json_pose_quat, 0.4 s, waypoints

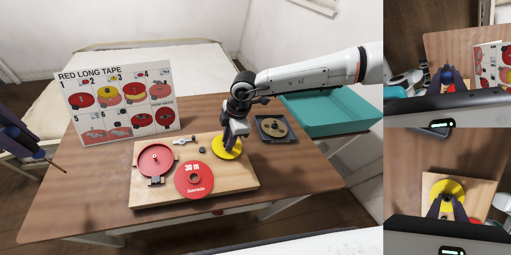R 461 -192 850, -1 0 -100, -100 0 1, 32. L 396 336 1045, 0 0 -100, 100 5 0, 29. Base. Head -8 50. Camera 146 -11 1347, 64 -9 -77, -14 -99 0
{"right": {"position": [0.461, -0.192, 0.850], "rotation": [0.003, 0.706, -0.708, -0.002], "gripper": 0.032}, "left": {"position": [0.396, 0.336, 1.045], "rotation": [0.000, -0.688, -0.725, 0.001], "gripper": 0.029}, "base": [0.000, 0.000, 0.000], "head": [-0.140, 0.872]}

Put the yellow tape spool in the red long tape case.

{"right": {"position": [0.461, -0.192, 0.855], "gripper": 0.000}, "left": {"rotation": [-0.001, -0.688, -0.726, -0.001], "gripper": 0.021}}
